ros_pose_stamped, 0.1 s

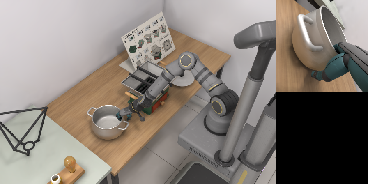R 530 196 59, 17 -10 -98, 76 65 6, 28, tips 13 19 105, 18 60 105, 4 60 105. Base. Camera -235 952 1396, 46 -52 -72, -76 -65 0
pose: {position: {x: 0.5297, y: 0.1957, z: 0.0587}, orientation: {x: 0.419, y: 0.903, z: -0.010, w: 0.099}}
gripper: {position: 0.0284}
thumb: {thumb_x: 0.0128, thumb_y: 0.0189, thumb_z: 0.1048}
index: {index_x: 0.0182, index_y: 0.0596, index_z: 0.1051}
middle: {middle_x: 0.0038, middle_y: 0.0601, middle_z: 0.1054}
base: {forward: 0.0000, left: 0.0000, turn_left: 0.000}

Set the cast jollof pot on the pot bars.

pose: {position: {x: 0.5304, y: 0.1956, z: 0.0516}, orientation: {x: 0.419, y: 0.903, z: -0.011, w: 0.099}}
gripper: {position: 0.0288}
thumb: {thumb_x: 0.0130, thumb_y: 0.0182, thumb_z: 0.1040}
index: {index_x: 0.0181, index_y: 0.0600, index_z: 0.1051}
middle: {middle_x: 0.0038, middle_y: 0.0601, middle_z: 0.1047}
base: {forward: -0.0001, left: 0.0002, turn_left: 0.000}
